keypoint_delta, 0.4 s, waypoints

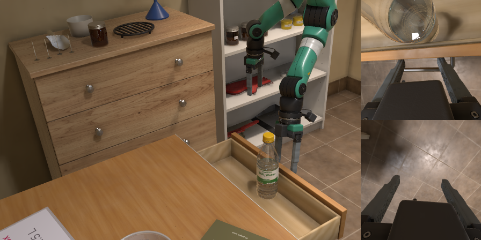R 240 728 1491, 0 100 0, 58 0 82, 80. L 259 771 1017, -12 94 -32, -49 22 84, 62. Base. Camera 1480, -4 50 87, 100 8 0

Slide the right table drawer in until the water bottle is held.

R499500499 L431499461504499496499501503 B500500500
